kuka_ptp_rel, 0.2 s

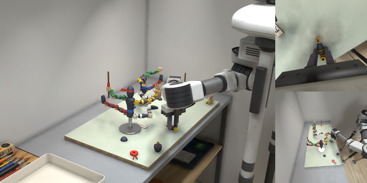R joints -80 91 109 138 103 77 -39, 541 64 36, 0 0 -100, -35 -94 0, 23. Torso joints 674. Base. Camera -317 1373 866, 59 -71 -38, -77 -64 1

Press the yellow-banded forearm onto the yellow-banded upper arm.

PTP_REL {A1 -0.06, A2 1.18, A3 -2.16, A4 0.84, A5 -2.28, A6 0.68, A7 0.71}
GRIP(0.2)
